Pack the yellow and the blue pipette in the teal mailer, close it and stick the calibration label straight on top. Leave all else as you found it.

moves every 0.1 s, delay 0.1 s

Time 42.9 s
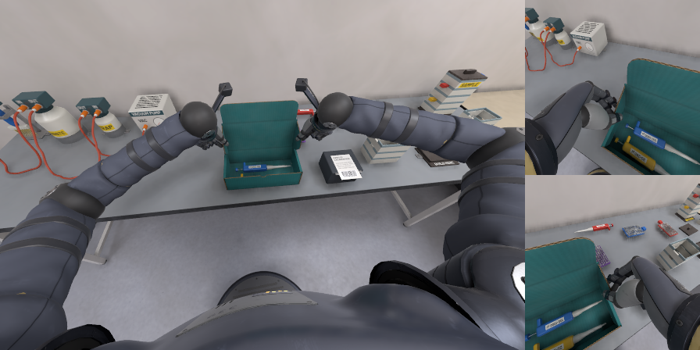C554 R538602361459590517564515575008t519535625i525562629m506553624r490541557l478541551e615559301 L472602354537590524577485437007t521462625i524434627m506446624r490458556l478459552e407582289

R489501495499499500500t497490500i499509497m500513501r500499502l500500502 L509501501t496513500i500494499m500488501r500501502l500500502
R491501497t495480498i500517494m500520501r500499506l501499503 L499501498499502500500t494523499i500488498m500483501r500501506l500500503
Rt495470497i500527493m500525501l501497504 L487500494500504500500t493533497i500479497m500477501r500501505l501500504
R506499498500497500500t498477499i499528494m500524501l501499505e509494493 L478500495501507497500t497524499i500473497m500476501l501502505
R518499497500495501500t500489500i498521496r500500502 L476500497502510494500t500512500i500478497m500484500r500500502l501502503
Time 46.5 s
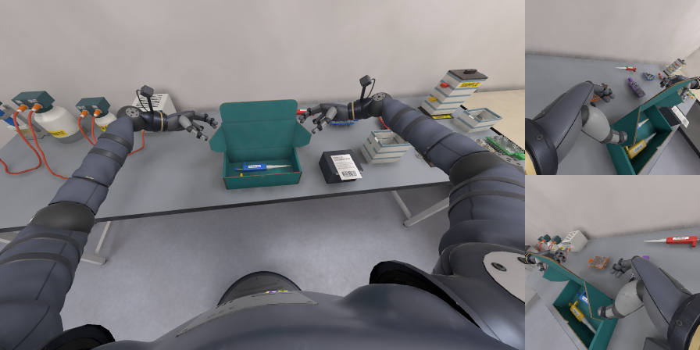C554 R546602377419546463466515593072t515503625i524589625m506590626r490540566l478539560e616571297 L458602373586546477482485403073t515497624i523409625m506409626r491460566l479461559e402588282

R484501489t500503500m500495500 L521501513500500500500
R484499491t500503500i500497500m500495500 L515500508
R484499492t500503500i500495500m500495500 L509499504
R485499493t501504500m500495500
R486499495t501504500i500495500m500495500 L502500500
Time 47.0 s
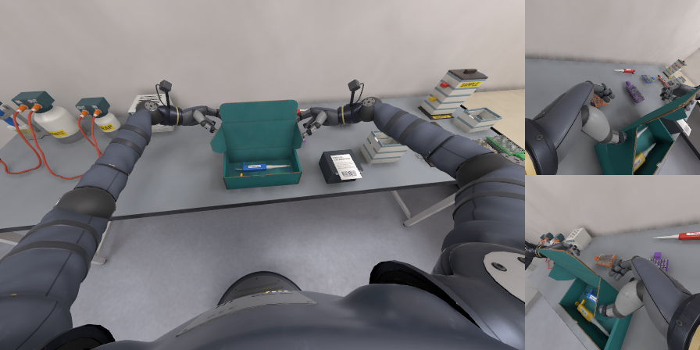C554 R537603372419546463466515593060t514507625i524582626m506581626r490540566l478539560e618570295 L467603379586546476481485403074t514498624i523409625m506409626r491460566l479461559e410586288

R488499497t501504500i500495500m500494500
R488499498t501504500i500495500m500494500
R489499499t501505500i500494500m500494500 Lt502499500
R490499500t501499500i500494500m500494500
R492499501i500494500m500494500
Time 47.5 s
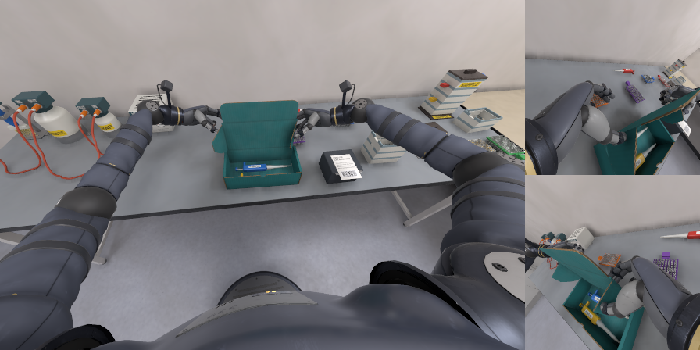C554 R530602370419546463466515593046t514512624i524574626m506572626r490540566l478539560e617571296 L468603379586546476481485403074t514498624i523409625m506409626r491460566l479461559e410586288

R493500502i500494500m500494500
R495500503i500494500m500494500 Lt503498501
R496499503i500494500m500494500
R497499502i500494500m500494500
R498500502i500494500m500494500 L500500500
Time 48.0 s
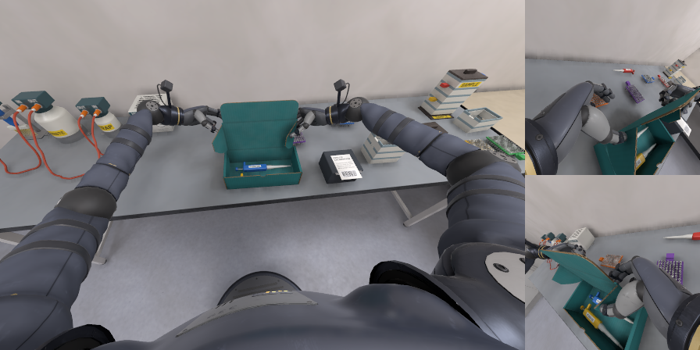C554 R527602372419546463466515593040t513508624i524564626m506563626r490540566l478539560e615571298 L468603379586546476481485403073t514497625i523409625m506409626r491460566l479461559e410586288

R499500502i500494499m500499499 L495500497
R498499502i500493499 L489500493t502499500
R498499502t502508500i499497499m500497499 L484500489t500500499
R499499502t502517499i498495498m500493498r500501498l501500498 L482499488t499501499
R501500501t502525497i498491496m500490496r500500497 L483499489t498501500
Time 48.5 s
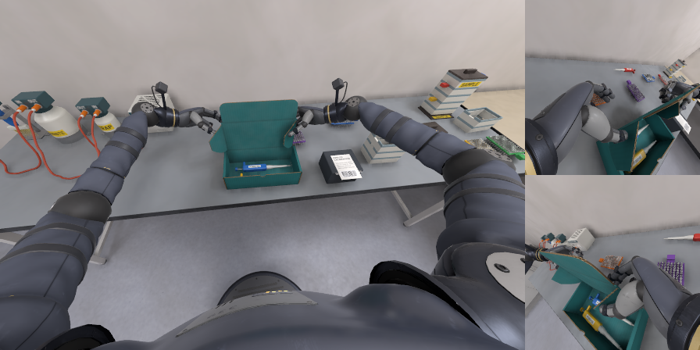C554 R526602373419546463466515593035t514508624i524558626m506559625r490540566l478539560e613571299 L464603377586546477482485403072t517496625i523409625m506409626r491460566l479461559e406587286

R502500501t502522496i498490496m500490495l501500497 L487500491t499501500
Rt501517496i498488496m499487495r500500497 L493500495
R501500500i498489497m499490497r500500497l500500497
Rt499504500i499494500m500495500r500500497
Rt499506499m500495500r500500497l500501498
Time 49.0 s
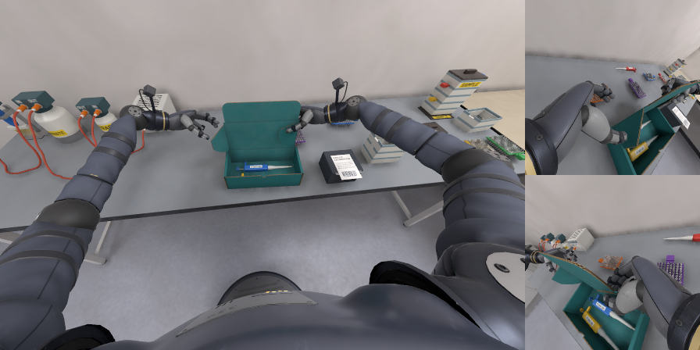C554 R527602374419546463467515593005t515527623i522547623m505547622r491540561l479539556e613571299 L458603373586546477482485403073t515497624i523409625m506409626r491460566l479461559e402588282

Rt499509498i499494499m500494499r500500497l500501498
Rt499512498i499493498m500493499l500501498
Rt499513498i499494498r499501498l500501498
Rt498514497i499496498
Rt498515496i499497499l500501499 L500499499
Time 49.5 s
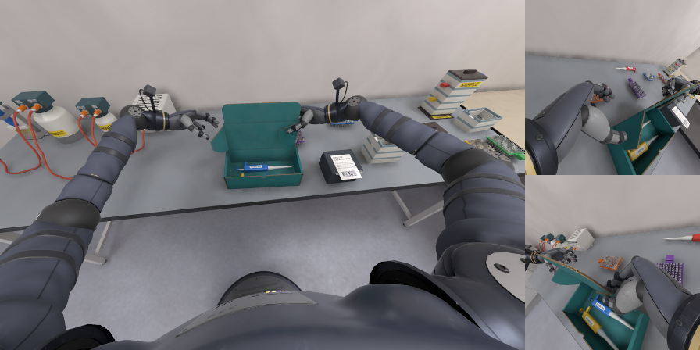C554 R527602374419546464467515593005t515524624i523544624m507545624r490540557l479541552e613571299 L458603373586546477482485403073t515497624i523409625m506409626r491460566l479461559e402588282

Ri500498499r500502499l500501499 L500498499
Rt498516496m498494496
Rt498518495m498493495
Rt498521494i499497499m498492495 L500500499
Rm499492495
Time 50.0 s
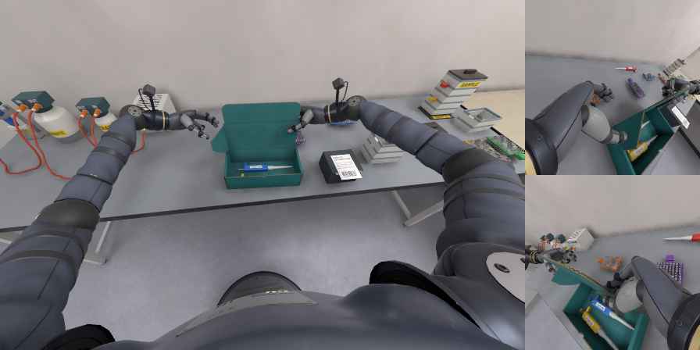C554 R527602374419546464467515593004t514525624i523544623m506544624r490542556l478542551e613571299 L458603373586546477482485403073t515497624i523409625m506409626r491460566l479461559e402588282

R500501500500500500500t499521494 L506501495500501500500t500495500i500506500m500505500e497499498
L516501487500503500500
L521501484500503500500t500495500i500506500m500505500
L519500487t500495500i500506500m500505500
L517499491t500495500i500506500m500505500
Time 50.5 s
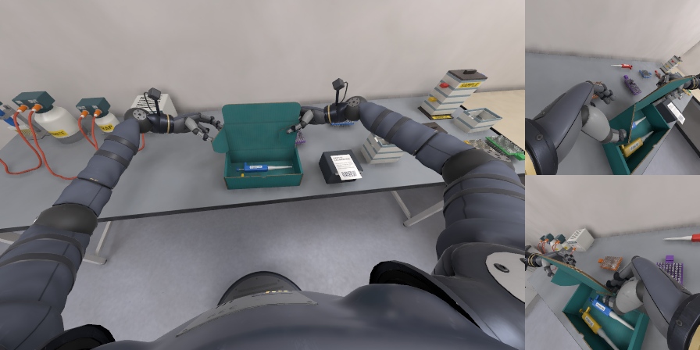C554 R527602374419546464467515593004t514525624i524544624m506545624r490542556l478542551e613572299 L464603368585546474479485403063t515493624i523415625m506414626r491460566l479461559e401590280

L516500494t500495500i500505500m500505500
L516500496t500496500i500505500m500505500
L516500497t500496500i500505500m500505500
L514500498t500496500i500505500m500506499
Rt498521494i498498499m499491495 L512500500t501496500i500504500m500506500
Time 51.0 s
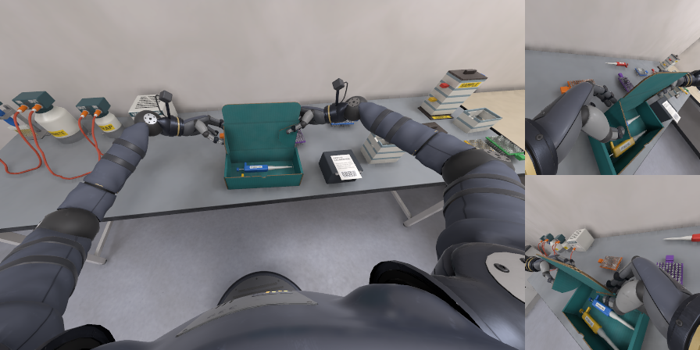C554 R527602374419546464467515593004t514525624i524544624m506545624r490542556l478542551e613572299 L472603365585546474478485404049t514487624i523424625m506422626r491460566l479461559e401592279

L511499501t501496500i500504500m500505500
L511499502t501500500i500504500m500505500
L509499503i500504500m500499500
L507499503t501501500i500504500
L505499503i500504500
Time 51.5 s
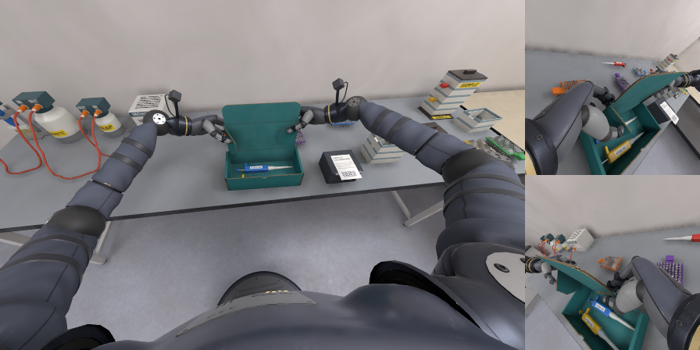C554 R527602374419546464467515593004t514526624i522545624m506545624r490542556l478542551e613572299 L478603365585546474478485404041t514485624i523430625m506429625r491460566l479461559e404592281

Rt497520494 L504499503i500504500
L503499503i500504500
L502499503i500504500
L502500503i500504500
L502500503i500504500
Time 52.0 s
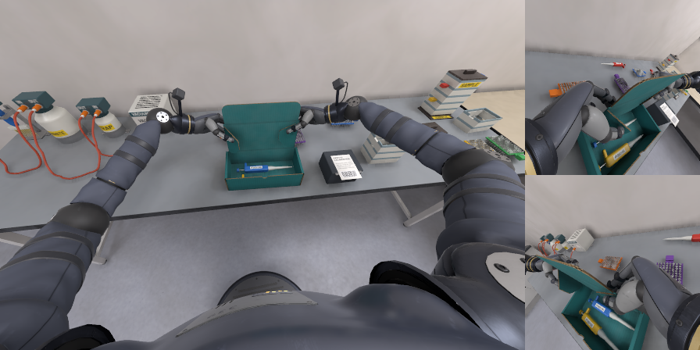C554 R527602374419546464467515593004t514526624i522545624m506545624r490542556l478542551e613572299 L480602367585546474478485404041t514487624i523436625m506426626r491460566l479461559e405592282

L501499503i500504500
Rt496520494m498490494 L501499503i500505500
L500499503i500505500
L498500501t501497500i500501500m500501500
Lt502488499i500502499m500504499r500500499
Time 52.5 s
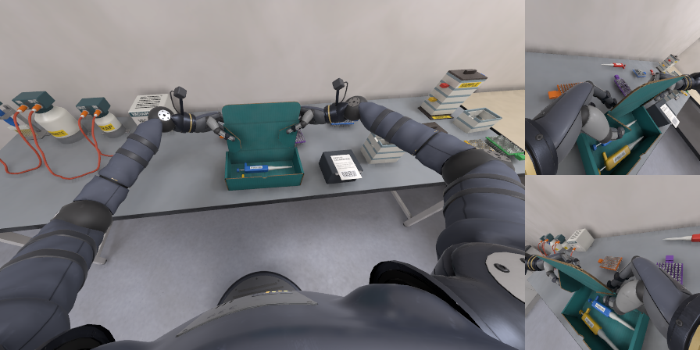C554 R527602374419546464467515593004t514526624i522545624m507545625r490542556l478542551e613572299 L480602368585546474478485404039t514488624i524442626m506426626r491460566l479461559e406591283

Lt502480497i499506497m500508497r500500497l500500497
Lt502475496i498509496m500510497
Ri500498499m497489493 Lt501483497i498510496r499500497
L499500500t500492498i498512496m500505499r499500497l501499498
Lt499498500i498511497m500503500r500500497l501499498
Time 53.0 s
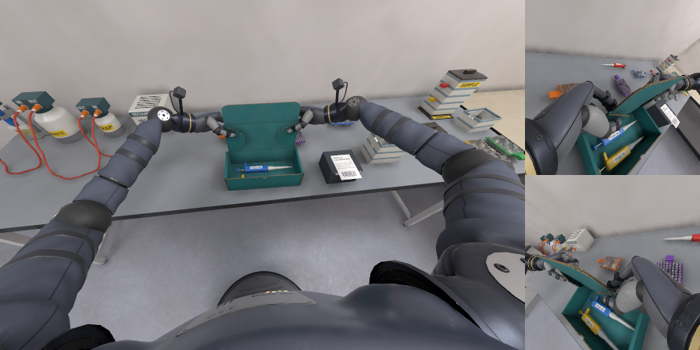C554 R527602374419546464467515593004t514526624i523544624m507545625r490542556l478542551e613572299 L480602368585546474478485403012t516468622i523446624m506437622r490460563l479461557e406591283

Ri500499500 Lt499497499i498510497m500503500r500500497l500499498
R501501500 Lt499493498i498509497m500503500r500499497l500500498
Lt499490497l500500498
Lt499487497i498512496m499505499r500499497l500499498
Lt499487497i498513496m499505499l500499498
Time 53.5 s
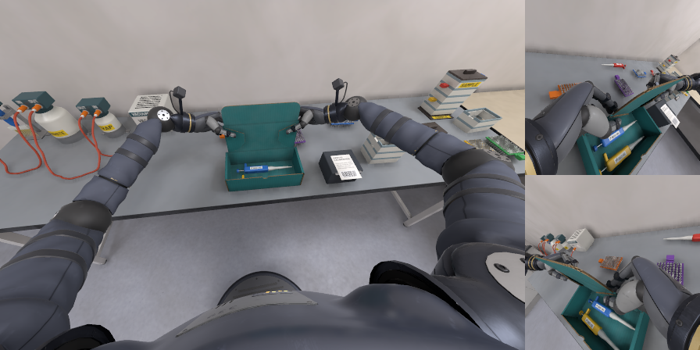C554 R527602374419546464467515593004t513526624i523545624m506545624r490542556l478542551e613572299 L480602368585546474479485403009t515470623i522450624m506441622r490459559l479460553e406591283

Lt499486496i497514495m500505499r500499498
Lt499484496m500504500
R502501500t498511498i500499500m499494497 L500500499500500500500t499491498i497506498m500501500
R503501498t501500500i500501500m500499500 L499499497500499500500t500499499i499499500m500498500r500501501l500500501
R504501497t500499500m500501500 L498500495t500500499i499497500m500495500
